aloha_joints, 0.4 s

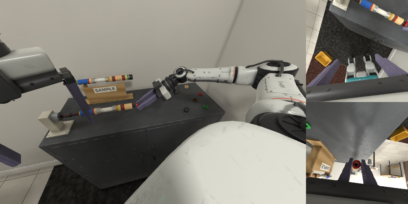R joints 85 87 -98 105 -42 43 112, 476 -295 83, 42 70 -57, -86 51 0, 30. L joints 120 14 -87 93 -60 98 -98, 373 4 249, 0 0 -100, 0 -100 0, 128. Torso joints 382. Head -44 40. Camera 131 -59 456, 54 -53 -65, -70 -72 0
[2.096, 0.237, -1.522, 1.619, -1.047, 1.706, -1.709, 1.00, 1.485, 1.527, -1.708, 1.841, -0.742, 0.755, 1.947, 0.23, 0.382, -0.772, 0.707]

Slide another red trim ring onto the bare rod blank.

[2.096, 0.237, -1.522, 1.619, -1.047, 1.706, -1.709, 1.00, 1.483, 1.519, -1.707, 1.842, -0.750, 0.748, 1.958, 0.00, 0.382, -0.771, 0.706]
